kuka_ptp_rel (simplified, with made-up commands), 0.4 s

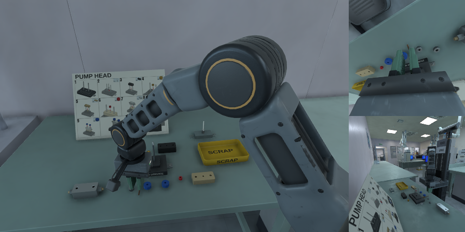R joints -50 31 102 1 48 61, 356 357 65, 0 1 -100, 20 98 0, 14. Torso joints 456. Base. Camera -86 253 544, 87 -3 -49, -5 -100 -2

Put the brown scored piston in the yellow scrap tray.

PTP_REL {A1 -0.23, A2 1.22, A3 0.26, A4 -0.51, A5 -1.53, A6 -6.09}
